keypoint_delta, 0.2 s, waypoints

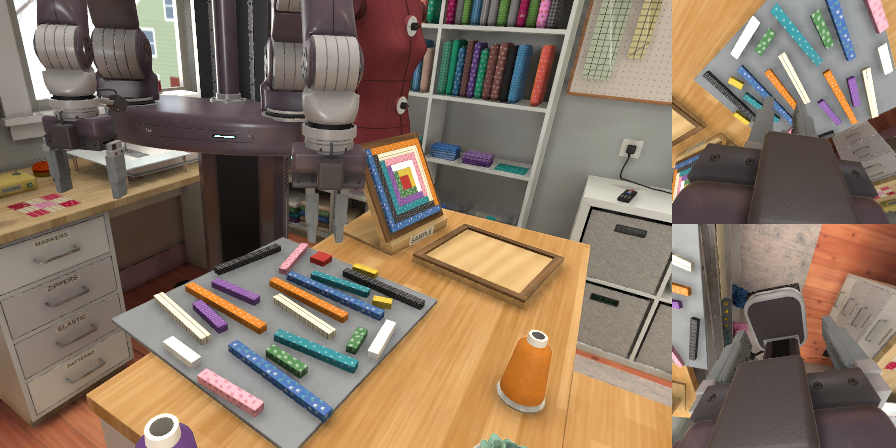R -412 269 703, 0 100 0, -99 0 15, 94. L -2 261 550, 0 100 0, -99 0 -10, 27. Base. Camera 1130, 2 41 91, 100 -5 0

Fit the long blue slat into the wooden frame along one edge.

R500500501500500499500500499 L507520511499500493496501508 B500500500
